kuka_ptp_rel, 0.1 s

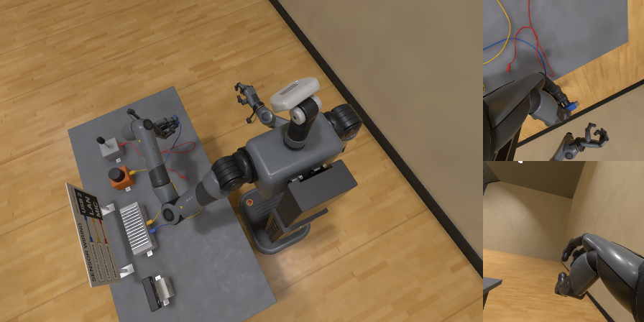R joints -1 20 -38 95 -98 -29 138, 559 -14 165, 77 40 -49, 61 -22 76, 12, tips 17 26 108, 26 65 109, 6 44 75, -13 40 67. L joints -4 52 20 115 95 -95 122, 479 331 264, 25 -95 -21, 1 -21 98, 3, tips 17 -36 124, 24 -56 125, 6 -54 125, -14 -43 56. Torso joints 709. Base. Camera -205 272 1287, 34 -12 -93, -42 -91 -4

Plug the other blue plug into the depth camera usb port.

L: PTP_REL {A1 0.03, A2 0.00, A3 -0.02, A4 -0.06, A5 0.00, A6 -0.01, A7 -0.03}
L: GRIP(0.0)
